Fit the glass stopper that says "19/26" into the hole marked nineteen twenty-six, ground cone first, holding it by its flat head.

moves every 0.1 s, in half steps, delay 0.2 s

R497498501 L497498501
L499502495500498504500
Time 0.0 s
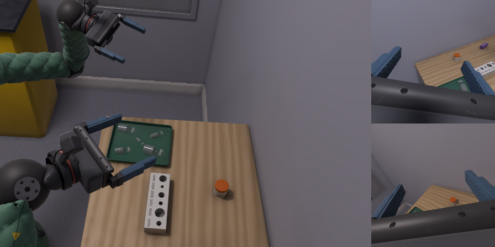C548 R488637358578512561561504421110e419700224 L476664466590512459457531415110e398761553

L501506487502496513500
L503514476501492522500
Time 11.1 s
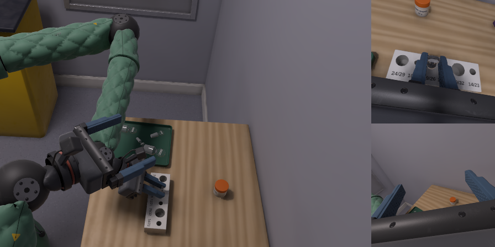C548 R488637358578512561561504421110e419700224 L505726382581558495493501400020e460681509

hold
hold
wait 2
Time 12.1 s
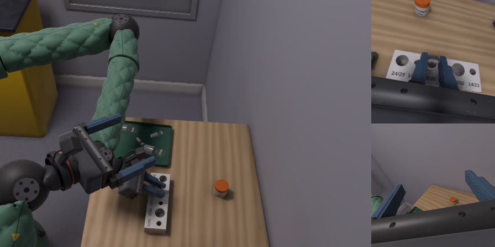C548 R487637358578512561561504421110e419700224 L505726382581558495493501400020e460681509

hold
L499506502
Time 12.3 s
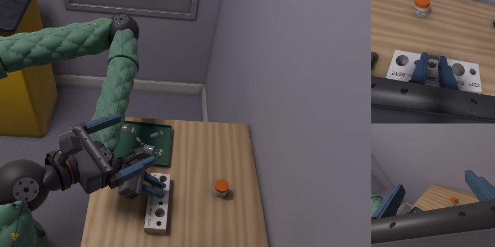C548 R487637358578512561561504421110e419700224 L505726382582557496493502400020e460681509

L499500502
L499496502
L497490501
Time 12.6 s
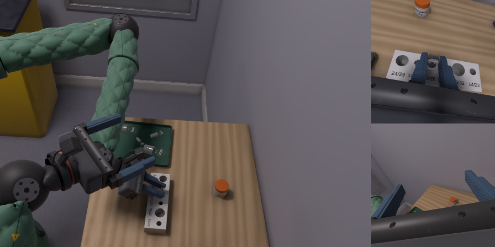C548 R488637358578512561561504421110e419700224 L505726382582557496493502400020e460681509

L496490502
hold
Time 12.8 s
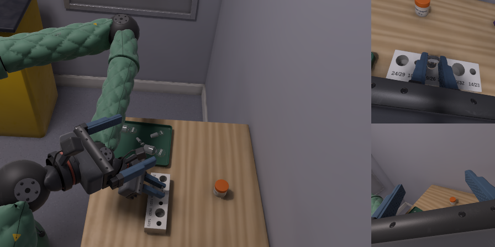C548 R488637358578512561561504421110e419700224 L505726382581559496493502400020e460681509

hold
hold
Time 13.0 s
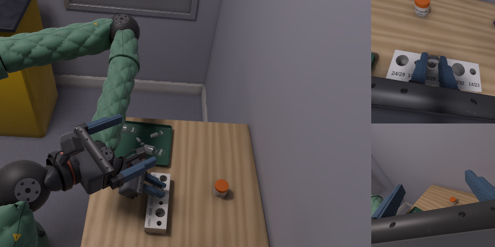C548 R488637358578512561561504421110e419700224 L505726382581559496493502400020e460681509

L499498502
L499502502498500499517
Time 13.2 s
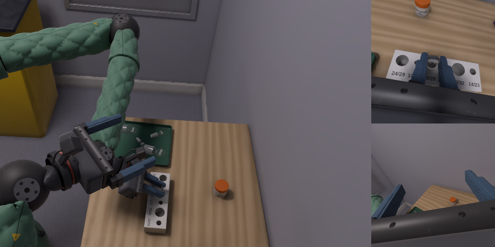C548 R488637358578512561561504421110e419700224 L505726382581559496493502400020e460681509

hold
hold
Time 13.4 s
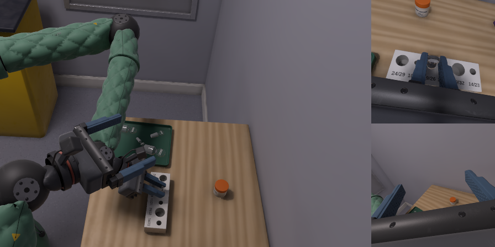C548 R488637358578512561561504421110e419700224 L505726382581559496493502400020e460681509

hold
hold
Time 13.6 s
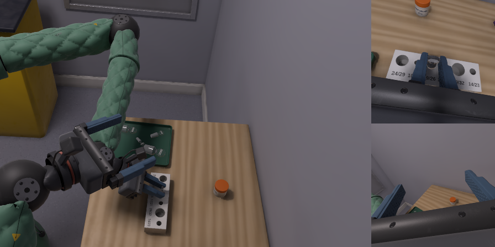C548 R488637358578512561561504421110e419700224 L505726382581559496493502400031e460682509

hold
L497496501500500500507
L490480501
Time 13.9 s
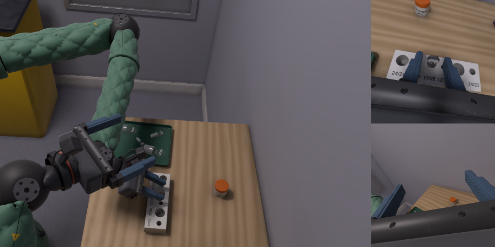C548 R488637358578512561561504421110e419700224 L505726382581559496493502400037e460681509

L482462503500500500511
L477442503e497470501
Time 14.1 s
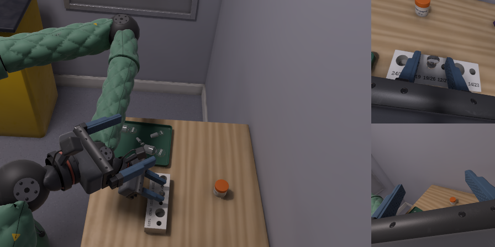C548 R488637358578512561561504421110e419700224 L505726382581559496493502400044e460681509

L477428503500500500510e496460500
L480424502e496464500
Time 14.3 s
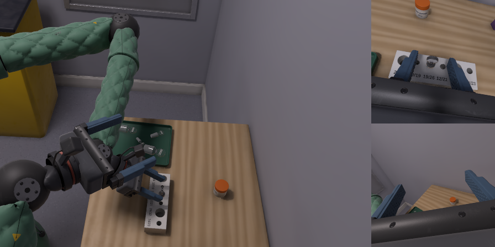C548 R488637358578512561561504421110e419700224 L503723382581559496493502400055e459680510

L485434502500500500504e496470500
L492446502
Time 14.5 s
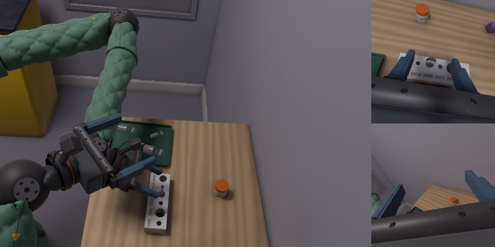C548 R488637358578512561561504421110e419700224 L501715382581558496493502400065e459674510

L493462503
L496478502
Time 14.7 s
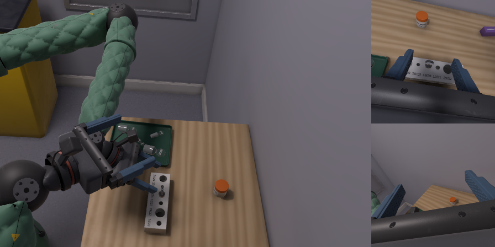C548 R488637358578512561561504421110e419700224 L499708382581559496493502400069e458670510

hold
hold
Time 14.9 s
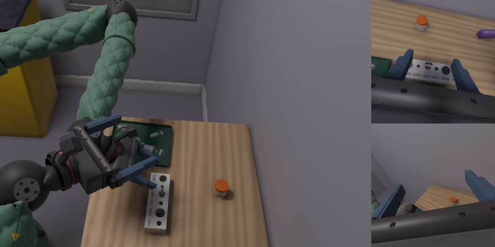C548 R488637358578512561561504421110e419700224 L499704382581559496493502400069e458668510

hold
hold
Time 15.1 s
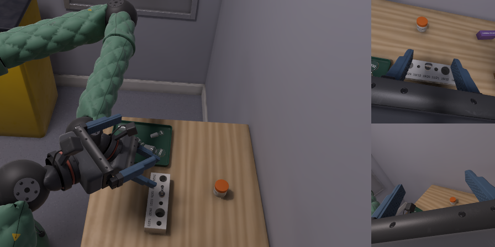C548 R488637358578512561561504421110e419700224 L499703382581559496493502400069e458668510

hold
hold
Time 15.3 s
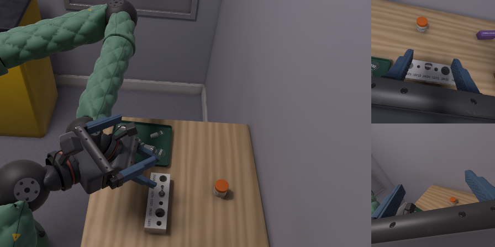C548 R488637358578512561561504421110e419700224 L499703382581559496493502400069e458668510

hold
hold
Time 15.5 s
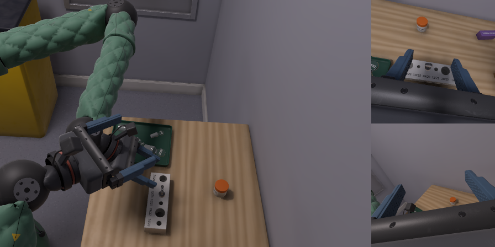C548 R488637358578512561561504421110e419700224 L499703382581559496493502400069e458668510

hold
hold
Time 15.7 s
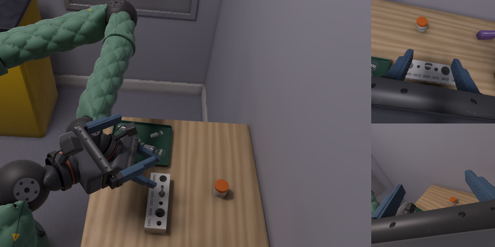C548 R488637358578512561561504421110e419700224 L499703382581559496493502400069e458668510

done
